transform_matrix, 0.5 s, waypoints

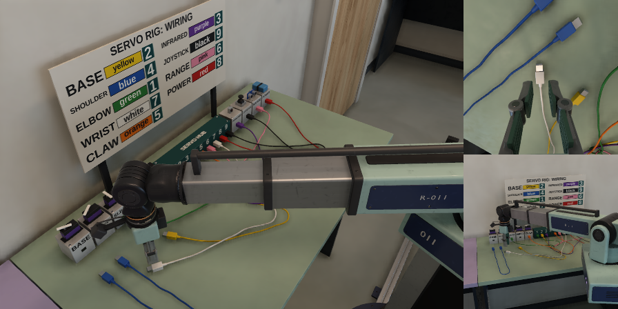R 610 -447 870, -1 0 -100, -25 -97 0, 22. Base. Camera 752 72 1608, -44 -62 -65, -81 58 1
matrix: 0.967 -0.253 -0.007 0.610 -0.253 -0.967 0.000 -0.447 -0.007 0.002 -1.000 0.870; gripper: 0.022
base: 0.000 0.000 0.000

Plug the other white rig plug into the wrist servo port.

matrix: 0.970 -0.244 -0.004 0.601 -0.244 -0.970 0.002 -0.445 -0.004 -0.001 -1.000 0.818; gripper: 0.028
